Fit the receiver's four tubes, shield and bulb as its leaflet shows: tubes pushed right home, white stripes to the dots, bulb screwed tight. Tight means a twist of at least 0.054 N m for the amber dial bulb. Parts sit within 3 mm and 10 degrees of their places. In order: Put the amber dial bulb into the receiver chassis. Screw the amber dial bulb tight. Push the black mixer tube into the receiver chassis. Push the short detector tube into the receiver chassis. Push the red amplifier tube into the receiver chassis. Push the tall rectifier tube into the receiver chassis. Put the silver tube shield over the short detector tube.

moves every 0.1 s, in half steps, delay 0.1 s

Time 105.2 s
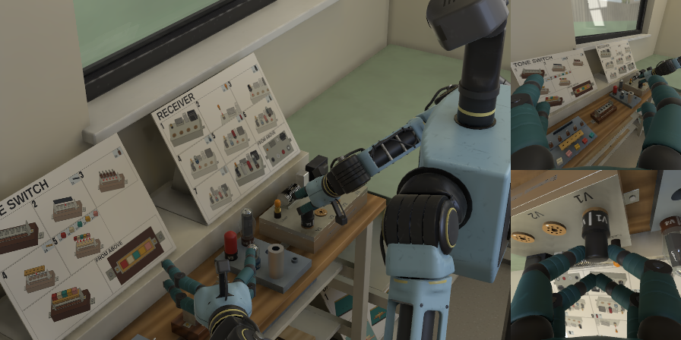C531 R530784679459570558418498443018t518484630i519518631m481505626r481495626e617722682 L485707515476507597597503524112t519566631i519434631m481434631r481566631e560745479

R504494498
hold
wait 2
R504498498t500513495i500479491m500488493r500512493
R502500498t500499500i500499500m500501500r500500501
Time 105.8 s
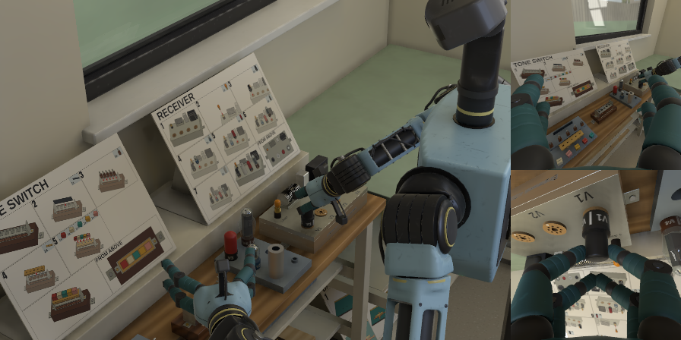C531 R530784680459570558418498443018t518484630i519518631m481505626r481495626e618722682 L485707515476507597597502524112t519566631i519434631m481434631r481566631e560745479

Rt500498500i500502500m500502500r500498500
R504500498t500496500i500504500m500504500r500496500
R508492494t500492500i500507499m500511501r500488501
R512480486t500491501i500508500m500514503r500485503
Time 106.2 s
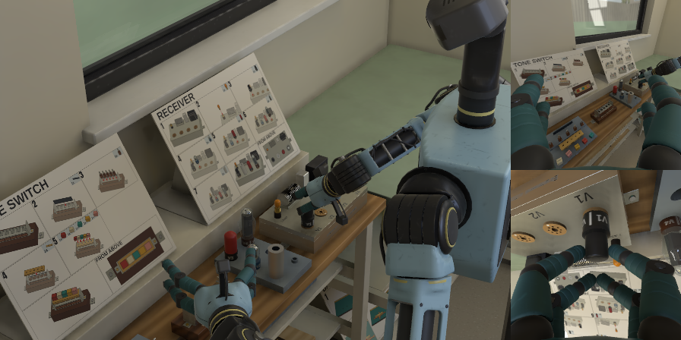C531 R531783679458570558418498443025t518480630i519522631m481509627r481492627e618722682 L485707515476507597597502524112t519566631i519434631m481434631r481566631e560745479

R518464472t500495501i500503500m500514504r500486504
R520454458m500510503r500490503
R495462440496500496500
R461478426492500494500t500498500i500501500m500505501r500494501
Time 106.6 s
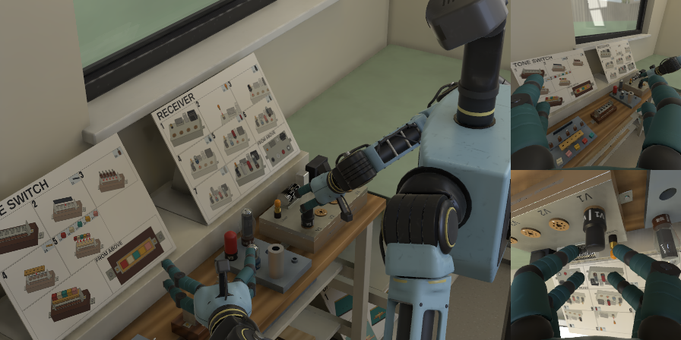C531 R533778674458571557418498443036t518474631i519526631m481523631r481477631e619721682 L485707515476507597597503524112t519566631i519434631m481434631r481566631e560745479

R429494417490500492500t500498500m500504500
R411502413488498490500m500503500r500497500
R405506411488498490500
R405506411488496490500e389532439
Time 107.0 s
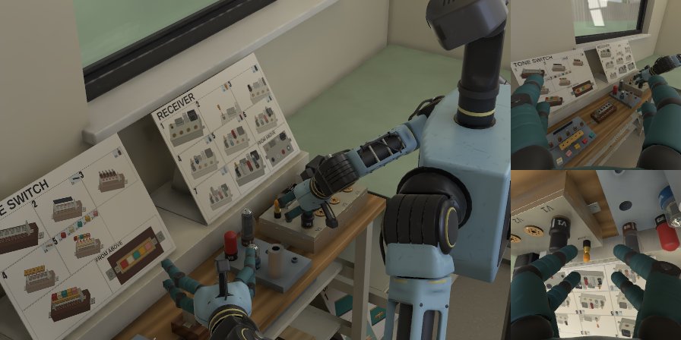C531 R522777661462576553418499443039t518472631i519527631m481527631r481473631e607728677 L485707515476507597597502524112t519566631i519434631m481434631r481566631e560745479

R411506415488496490500
R419506423488496490500
R435506435490498492500
R450504451492498496500
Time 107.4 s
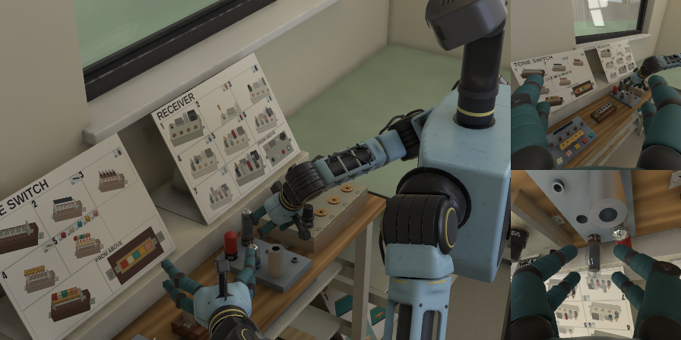C531 R507779648466581548419500442039t518472631i519527631m481527631r481473631e590733667 L485707515476507597597502524112t519566631i519434631m481434631r481566631e560745479

R472502472
hold
hold
R502498500
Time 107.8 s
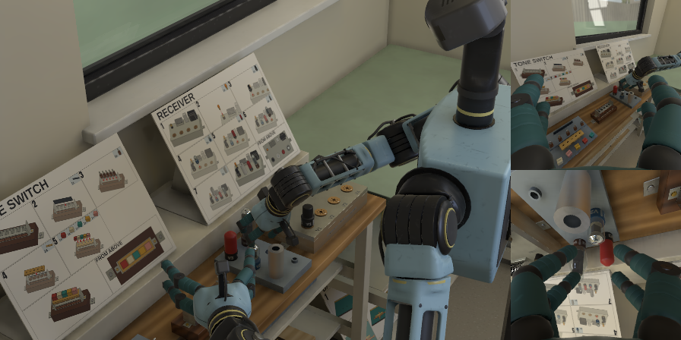C531 R502779643467583546419500442039t518472631i519527631m481527631r481473631e583733661 L485707514476507597597502524112t519566631i519434631m481434631r481566631e560745479

hold
hold
R498512506
R492526514
R488540522
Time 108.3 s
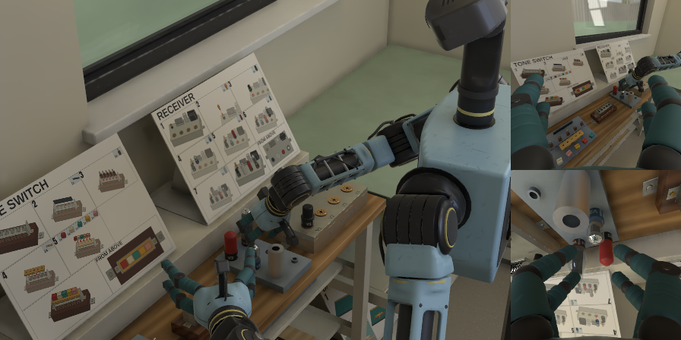C531 R501779643467583545419500442039t518472631i519527631m481527631r481473631e583733661 L485707514476507597597502524112t519566631i519434631m481434631r481566631e560745479

R486546526
R486544526
R486540524
R490532520
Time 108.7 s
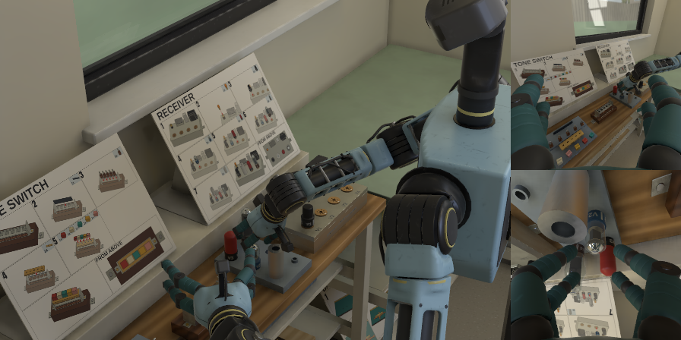C531 R499786646467583546419500442039t518472631i519527631m481527631r481472631e583734660 L485707515476507597597502524112t519566631i519434631m481434631r481566631e560745479

R492526516t500506500i500494500m500494500r500506500
R496518512t500512500i500488500m500488500r500512500
Rt500512500i500488500r500512500
R500504504t500509500m500491500
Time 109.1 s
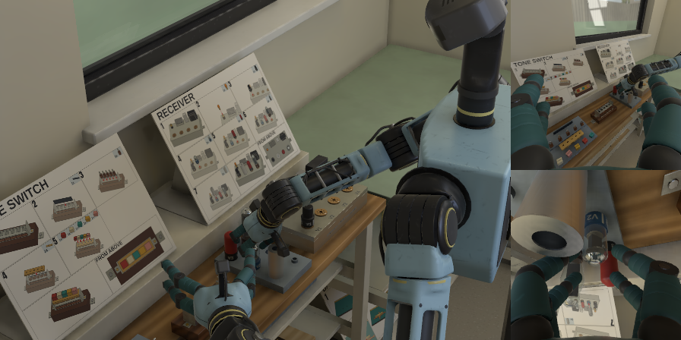C531 R497791649467583546419500442030t518477631i519523631m481523631r481477631e582735659 L485707514476507597597502524112t519566631i519434631m481434631r481566631e560745479

Rt500506497i500489496m500492497r500509497
Rt500516492i500474487m500480489r500521489
Rt500524487i500462477m500469480r500531480
Rm500474483r500525483
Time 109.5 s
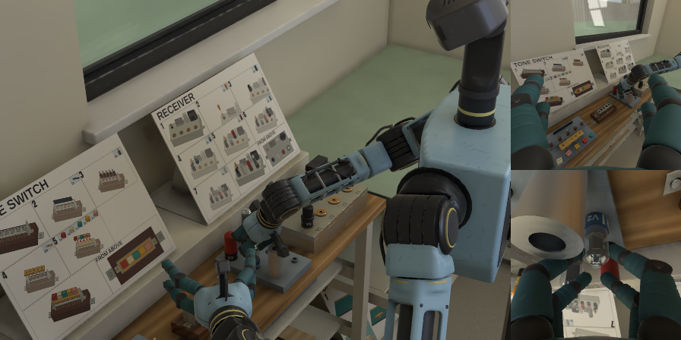C531 R497792649467583545419500441022t518481631i519519631m481510628r481490628e582735659 L485707514476507597597502524112t519566631i519434631m481434631r481566631e560745479

Rt500527487i500462478m500478486r500522486
R504490500
R504474500
R502452502
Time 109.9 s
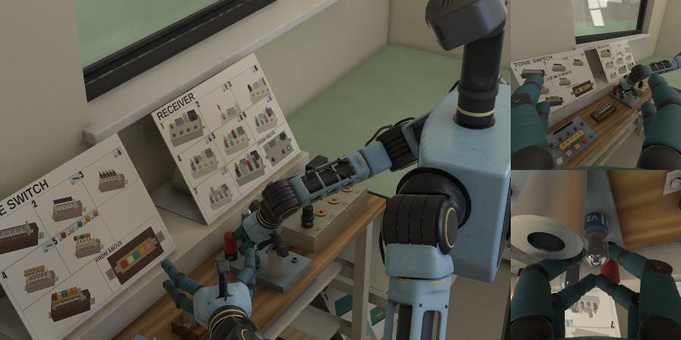C531 R497791649467583545419500441021t518482630i519519631m481505626r481495626e582735659 L485707514476507597597502524112t519566631i519434631m481434631r481566631e560745479

R502432504
R504414508500498500500
R506398512500494500500
R514398530500484498500e513460550
